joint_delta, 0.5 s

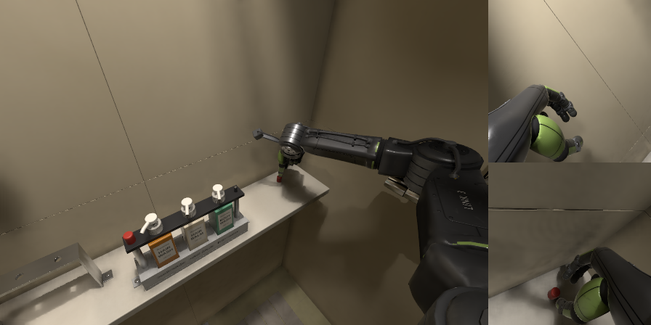R joints 83 61 -93 88 50 -69 85, 574 -432 60, 7 6 -100, 68 -73 0, 31, tips 15 24 124, 24 69 126, 6 70 125, -10 41 66, -22 39 59. L joints 155 20 -93 53 107 -93 27, 441 118 661, 25 -5 -97, -95 19 -26, 30, tips 15 -24 124, 24 -69 125, 6 -69 125, -10 -41 66, -21 -39 60. Torso joints 439. Base. Head -27 37. Camera 101 -41 546, 71 -36 -61, -45 -89 0

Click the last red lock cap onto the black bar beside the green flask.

R498498500498498502502501t500500500i500500500m500500500r500500500l500500500 L500500500500500500500501t500500500i500500500r500500500l500500499 B500500500 E501500
